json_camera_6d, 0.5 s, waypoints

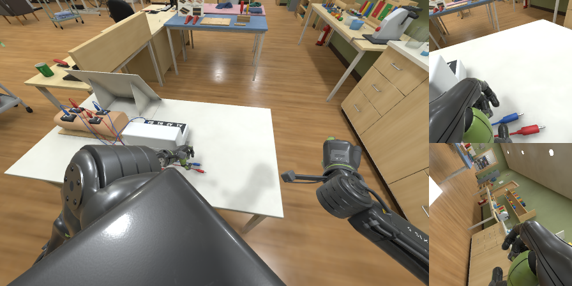R 363 47 470, 55 24 80, 20 -97 15, 18, tips 17 24 107, 17 70 107, 6 44 74, -10 41 65, -21 39 60. L -103 87 701, 42 59 69, -12 79 -60, 18, tips 17 -24 106, 17 -70 108, 6 -44 74, -10 -40 66, -22 -39 60. Base. Head 45 52. Camera 651, 0 -62 -79
{"right": {"position": [0.363, 0.047, 0.470], "rotation": [-0.809, -0.082, 0.582, 0.204, -0.968, 0.149], "gripper": 0.018, "thumb": [0.017, 0.024, 0.107], "index": [0.017, 0.070, 0.107], "middle": [0.006, 0.044, 0.074], "ring": [-0.010, 0.041, 0.065], "little": [-0.021, 0.039, 0.060]}, "left": {"position": [-0.103, 0.087, 0.701], "rotation": [0.899, -0.169, -0.404, -0.122, 0.790, -0.601], "gripper": 0.018, "thumb": [0.017, -0.024, 0.106], "index": [0.017, -0.070, 0.108], "middle": [0.006, -0.044, 0.074], "ring": [-0.010, -0.040, 0.066], "little": [-0.022, -0.039, 0.060]}, "base": [0.000, 0.000, 0.000], "head": [0.787, 0.907]}

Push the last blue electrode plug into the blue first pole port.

{"right": {"position": [0.363, 0.047, 0.470], "rotation": [-0.809, -0.081, 0.582, 0.205, -0.967, 0.149], "gripper": 0.019, "thumb": [0.017, 0.023, 0.107], "index": [0.017, 0.070, 0.107], "middle": [0.006, 0.044, 0.074], "ring": [-0.010, 0.041, 0.066], "little": [-0.022, 0.039, 0.060]}, "left": {"position": [-0.126, 0.098, 0.701], "rotation": [0.869, -0.280, -0.408, -0.038, 0.784, -0.620], "gripper": 0.018, "thumb": [0.017, -0.023, 0.106], "index": [0.017, -0.071, 0.107], "middle": [0.006, -0.044, 0.074], "ring": [-0.010, -0.040, 0.066], "little": [-0.021, -0.039, 0.059]}, "base": [0.000, 0.000, 0.000], "head": [0.785, 0.907]}
